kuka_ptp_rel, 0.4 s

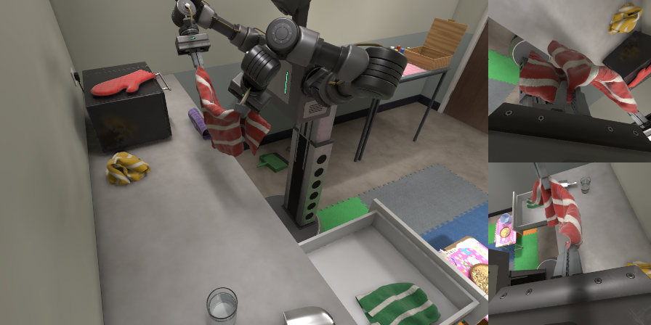R joints 120 17 -80 93 -59 32 100, 485 62 1360, 0 67 -74, 100 0 0, 2. L joints 148 56 -120 107 -69 54 3, 439 307 1311, 0 -53 -85, 50 -74 46, 12. Torso joints 808. Camera 766 1016 1739, -33 -70 -63, -90 43 0

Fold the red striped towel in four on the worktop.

R: GRIP(0.8)
L: PTP_REL {A1 -0.06, A2 -0.01, A3 -0.04, A4 -0.07, A5 0.00, A6 -0.01, A7 -0.09}
L: GRIP(39.6)
